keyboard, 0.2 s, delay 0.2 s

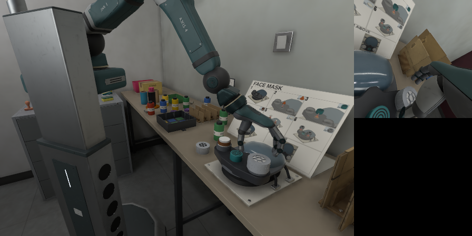R 232 278 456, 6 99 -12, 92 -10 -37, 74, tips 15 2 124, 21 91 125, 4 91 125. Base. Camera 420, -1 36 93, 100 3 0

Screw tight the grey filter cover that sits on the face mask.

> a1 f1 s5 k5 q6 j3 x1
